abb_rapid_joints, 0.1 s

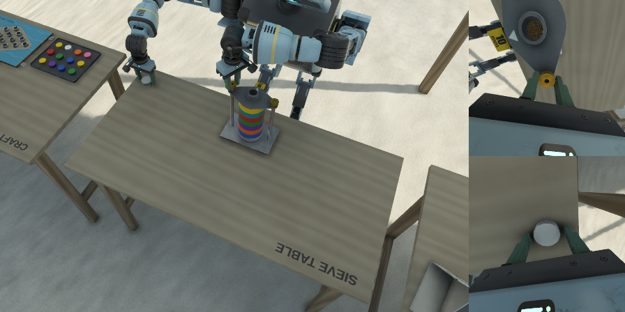R joints 130 95 -115 105 85 -76 11, 370 -559 17, 0 0 -100, 0 -100 0, 66. L joints 149 0 -97 81 121 -88 142, 444 -81 274, -1 -1 -100, 89 -45 0, 31. Torso joints 366. Base. Camera 1266 298 1241, -48 -21 -85, -42 91 1
T_ROB_R: MoveAbsJ [129.9,94.8,-115.1,105.1,85.0,-75.7,10.9], vmax, fine, tool0;
T_ROB_R: g_MoveTo 66.3;
T_ROB_L: MoveAbsJ [149.3,-0.5,-96.8,81.1,120.5,-87.6,142.4], vmax, fine, tool0;
T_ROB_L: g_MoveTo 31.1;
Set_torso [366.4];
Set_base [0.0,0.0,0.0];

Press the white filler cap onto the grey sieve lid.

T_ROB_R: g_MoveTo 26.3;
T_ROB_L: MoveAbsJ [149.3,-0.5,-97.0,81.4,120.2,-87.5,142.6], vmax, fine, tool0;
T_ROB_L: g_MoveTo 0.0;
